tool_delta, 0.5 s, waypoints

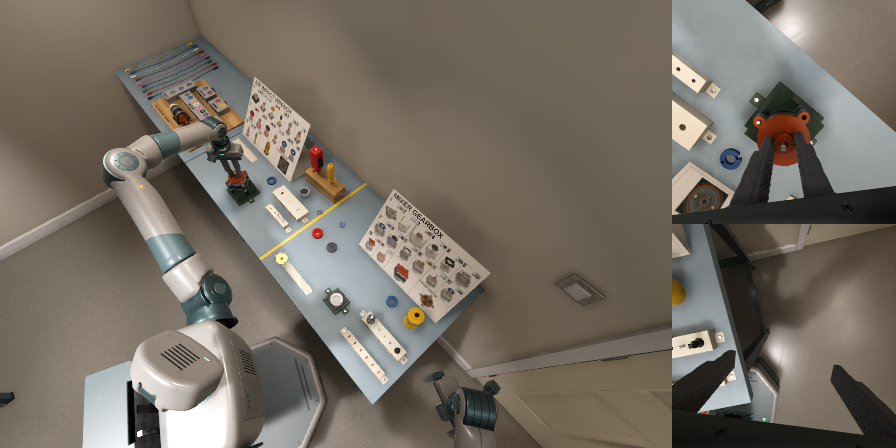R 284 1010 -19, 0 100 0, 34 0 -94, 128. L -443 1045 837, 0 100 0, -100 0 4, 27. Base. Camera 1173, -1 87 49, 100 1 0

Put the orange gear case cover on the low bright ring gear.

R500500500 L500499501500500500511 B500500500
